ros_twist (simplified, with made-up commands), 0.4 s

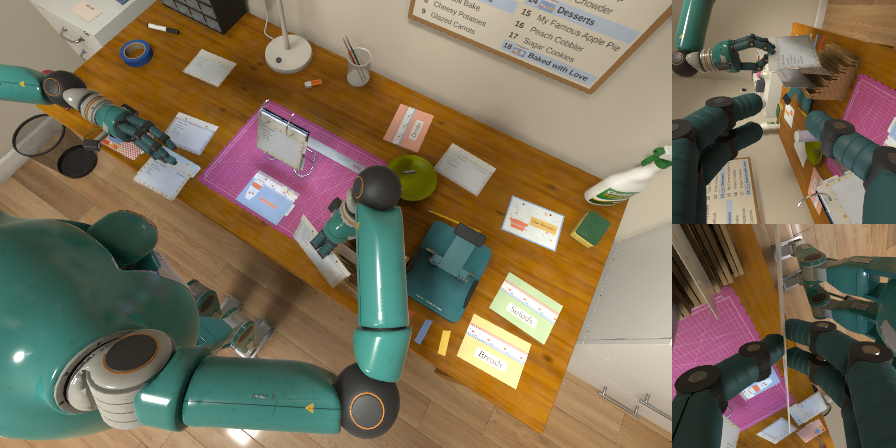R 368 -323 278, -29 25 -92, -91 24 35, 0, tips 0 -7 145, 12 7 146, -12 7 146. L 332 57 353, 6 -96 -28, -12 28 -95, 30, tips 0 24 146, 12 -23 147, -12 -23 147. Base. Camera 218 -458 948, 28 20 -94, 55 -83 -1

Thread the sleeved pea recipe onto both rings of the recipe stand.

right_twist: {linear: {x: 0.002, y: 0.173, z: 0.028}, angular: {x: 0.54, y: 0.68, z: -0.59}}
right_gripper: {position: 0.000}
right_thumb: {thumb_x: 0.000, thumb_y: 0.000, thumb_z: 0.000}
right_index: {index_x: 0.000, index_y: 0.000, index_z: 0.000}
right_middle: {middle_x: 0.000, middle_y: 0.000, middle_z: 0.000}
left_twist: {linear: {x: 0.000, y: 0.000, z: 0.000}, angular: {x: 0.00, y: 0.00, z: 0.00}}
left_gripper: {position: 0.030}
left_thumb: {thumb_x: 0.000, thumb_y: 0.000, thumb_z: 0.000}
left_index: {index_x: 0.000, index_y: 0.000, index_z: 0.000}
left_middle: {middle_x: 0.000, middle_y: 0.000, middle_z: 0.000}
cmd_vel: {linear: {x: 0.000, y: 0.000}, angular: {z: 0.000}}
